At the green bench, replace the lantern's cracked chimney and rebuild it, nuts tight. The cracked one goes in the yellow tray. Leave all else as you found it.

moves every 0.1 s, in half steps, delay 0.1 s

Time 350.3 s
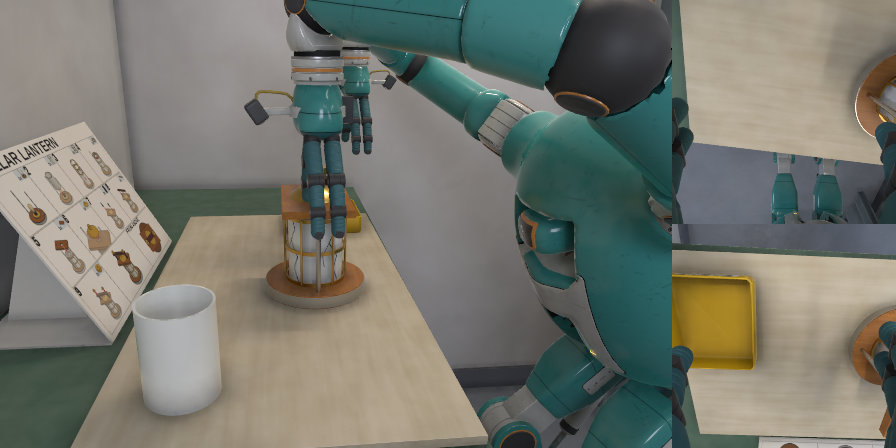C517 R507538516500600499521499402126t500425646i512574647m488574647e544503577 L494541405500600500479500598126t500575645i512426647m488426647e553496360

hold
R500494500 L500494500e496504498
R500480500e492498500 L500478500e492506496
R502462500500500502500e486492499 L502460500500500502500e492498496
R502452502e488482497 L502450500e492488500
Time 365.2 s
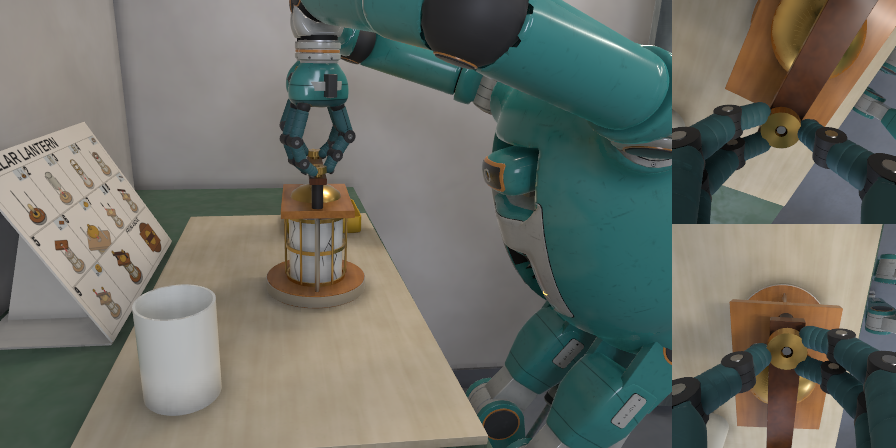C517 R489535475500600500593500538017t500483644i512518647m488515646e508491546 L493536443500600500574500567017t500517644i512483646m488484646e531486378

R502498500500390500500t500524488i500476490m500482492 L498498502500380500500m500517493
R500498500500390500500 L498498502500380500500t500477489i500521490
R500498500500390500500t500524489 L498498502500382500500e507478505
R500498500500390500500i500477490e500504502 L498498502500382500500
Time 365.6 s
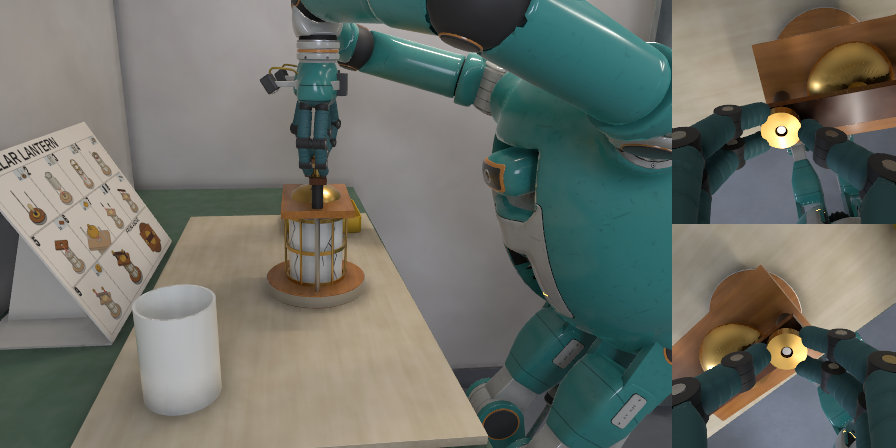C517 R490535475500600500525500597017t500483644i512519647m488515646e507494545 L493536443500600500484500599017t500518644i512483646m488484646e532482379

R500498500498388500500t500523489e505486507 L498498500500380500500
R498500500498390500500 L498498500500382500500
R498498500500390500500 L498498500500382498500t500478490i500521491
R498498500500390500500e498504498 L498498500500380498500
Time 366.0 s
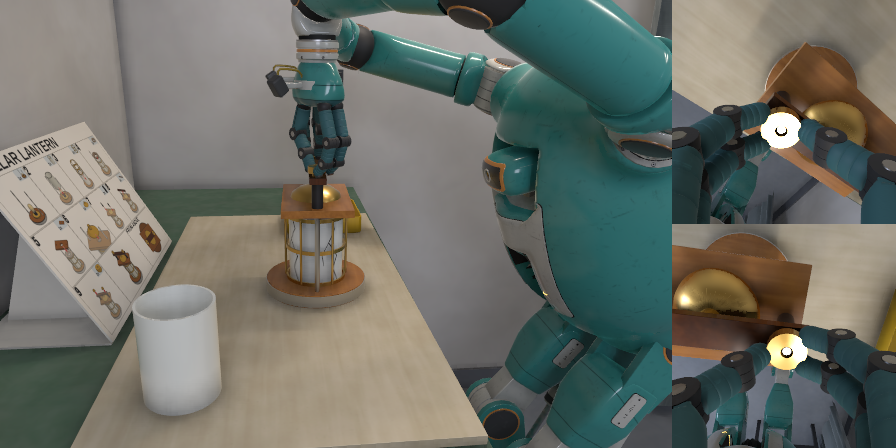C517 R490535475500600500455500589017t500483644i512518647m488515646e507494546 L492536443500600500420500559017t500518644i512483646m488484646e534478380

R498500500500390500500e503490504 L500498500500382500500
R498498498498390500500 L500498500500382500500
R498498498498390498500e500502500 L500498498500382500500e511474507
R498498498498390498500 L502498500500382500500
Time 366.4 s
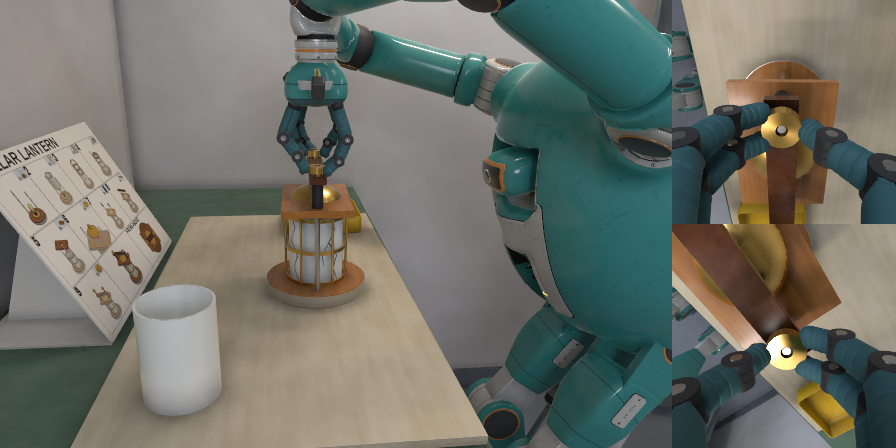C517 R490535476500600500404500528017t500483644i512518646m488515646e508493546 L492536443500600500403500475017t500518645i512483646m488484646e536473381

R498498498500390500500e502492500 L502498500500382500500
R499498496500388500500 L502498500500380498500i500520491m500516494
R499498496498388500500e500500498 L502498500500382498500e512472514
R499498496498388498500 L504498501500382498500
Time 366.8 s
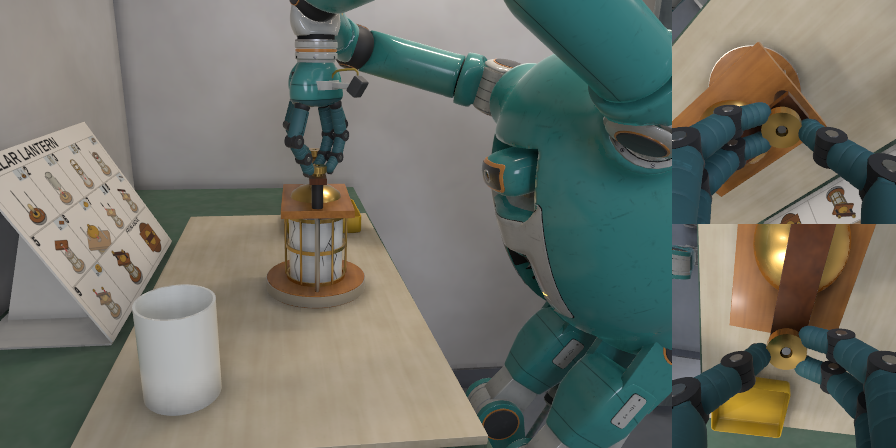C517 R489535476500600500420500440017t500482645i512518646m488514646e508493547 L492536442500600500468500405017t500518645i512483646m488484646e538468383

R501498496500398500500 L504498502500390500500
R501498496500436500500 L504498502500430500500
L504498502500474500500
hold
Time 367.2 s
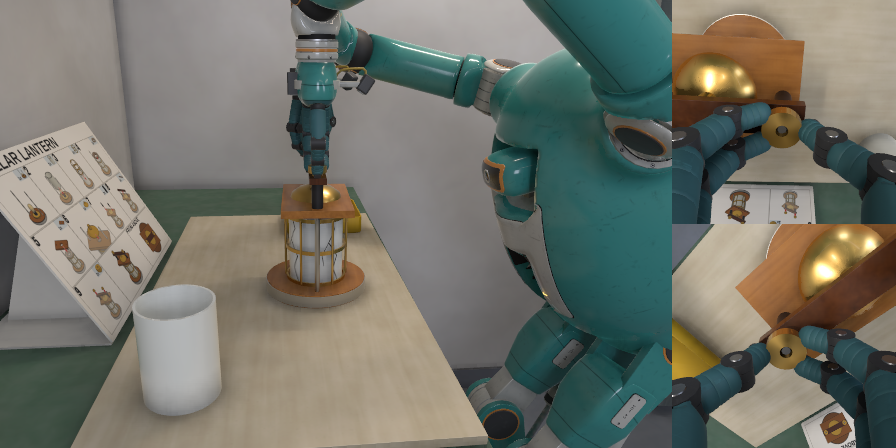C517 R489535476500600500449500414017t500482645i512518646m488514646e507495546 L492536442500600500510500401017t500518645i512483646m488484646e540465385

hold
Rt500518493i500483494m500487495 Lt500483493i500515494m500512496
R502496496t500506498i500494498m500496498 L502496502t500494498i500505498m500504499
Rt500499500i500501500m500501500 L502494502t500501500i500499500m500499500
R502496496498508500500t500498500i500502500m500502500 L502494502500510500500t500502500i500498500m500498500
R504496497498548500500t500498500i500503500m500503500 L502496502500550500500t500502500i500497500m500497500
R504498499500592500500t500498500i500504500m500503500 L500498500500594500500t500502500i500497500m500497500
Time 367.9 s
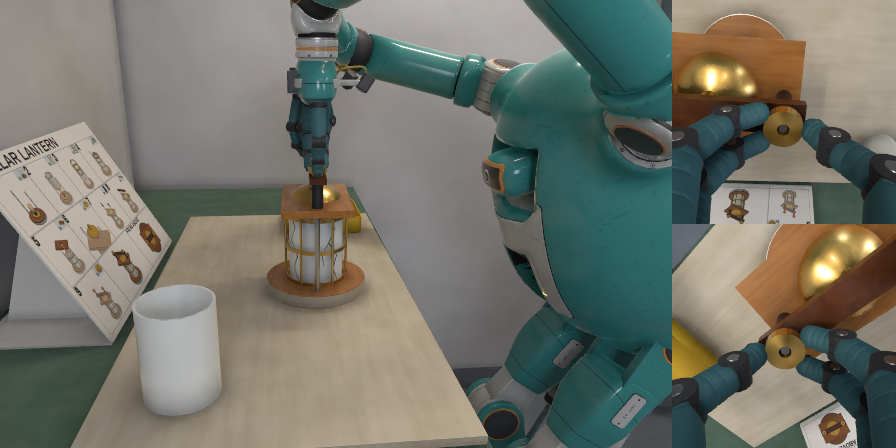C517 R489534476500600500443500418022t500479645i512520647m488517646e507495546 L492535442500600500503500400023t500522646i512481646m488482646e539465384

R502500498500614500500t500498499i500503500m500502500e505482505 L498502500500614500500t500501499
R500500500500618500500t500499499m500501499 L498502500500618500500e489522491
R502500500500620500500 L500500500500618500500i500499500m500497500
R502498500500620500500 L500498502500618500500t500501500i500499500
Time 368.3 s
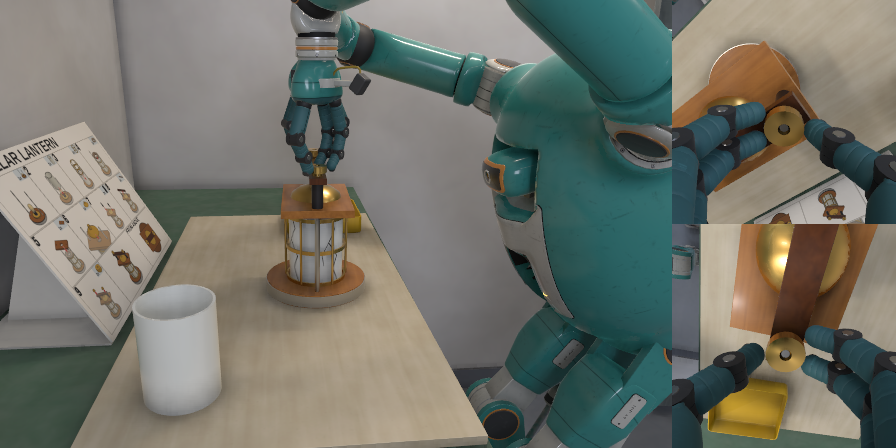C517 R490534475500600500400500498027t500477644i512523647m488520646e508491546 L492535443500600500420500440027t500523645i512479646m488479646e537470382

R500502498500618500500m500502500 L500502500500618500500i500498500
R498500498500618502500 L498500502502618500500t500501501e493520493
R500500498500618500500e504482499 L500500500500618500500m500499500
R500500498500618500500t500499501 L502500502500618502500
